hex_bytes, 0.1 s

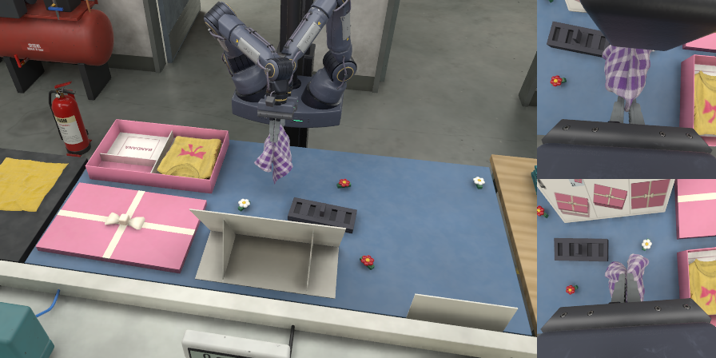R 21 978 1229, -6 95 -32, -99 0 17, 2. L 39 1025 1332, -7 90 -44, -99 1 17, 8. Base. Camera 1213, 0 69 73, 100 0 0

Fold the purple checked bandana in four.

800800800800800800FD2802802806800800800F09800800800
